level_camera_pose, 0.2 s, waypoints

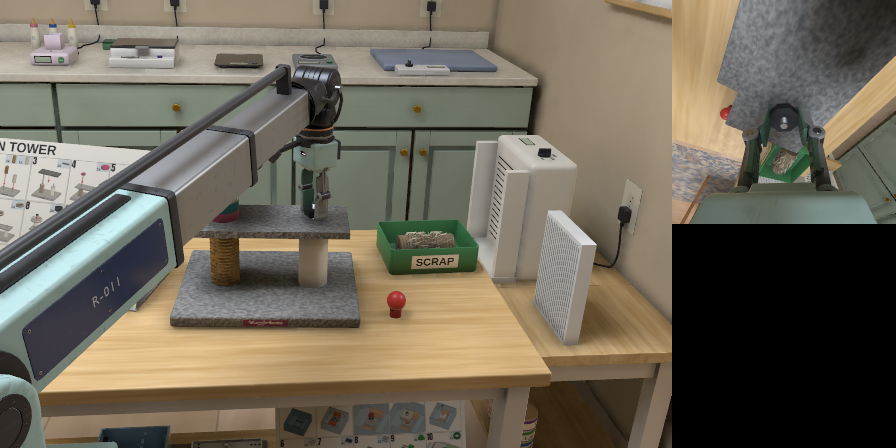R -25 504 1253, 0 100 0, -58 0 81, 34. Base. Camera 1405, 1 39 92, 100 -3 0
R494626563500600500442500581034 B500500500

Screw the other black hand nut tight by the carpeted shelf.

R494626563500600500443500582045
